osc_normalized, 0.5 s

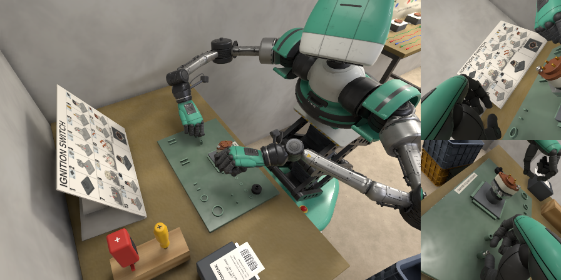R 564 -173 40, 3 -1 -100, 0 100 -1, 5, tips 17 33 106, 18 61 108, 7 44 74, -10 40 66, -21 40 59. L 599 72 109, 60 -14 -79, -63 53 -57, 3, tips 18 -34 107, 18 -60 108, 6 -43 74, -10 -40 66, -21 -39 60. Base. Camera 851 440 745, -34 -58 -74, -87 50 0

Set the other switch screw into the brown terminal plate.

[-0.001, 0.003, -0.020, 0.000, 0.000, 0.000, 0.93, 0.000, 0.016, 0.000, 0.000, -0.016, 0.000, 0.000, 0.000, 0.000, 0.000, 0.000, 0.000, 0.000, 0.000, 0.000, 0.000, 0.000, 0.000, 0.000, 0.000, 0.000, 0.94, 0.000, 0.000, 0.000, 0.000, 0.000, 0.000, 0.000, 0.000, 0.000, 0.000, 0.000, 0.000, 0.000, 0.000, 0.000, 0.000, 0.000, 0.000]
